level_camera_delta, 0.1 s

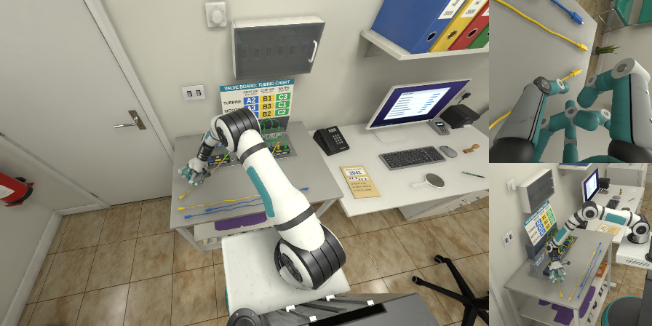R -281 819 474, -46 74 -49, -86 -23 46, 27, tips 0 -17 146, 26 -8 108, 16 21 108, -12 17 146, 20 7 93. Base. Camera 1731, 0 81 59, 100 0 0

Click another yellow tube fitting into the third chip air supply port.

R486513490495500501500t500500500i500500500m500500500r500500500l500500501 B500500500
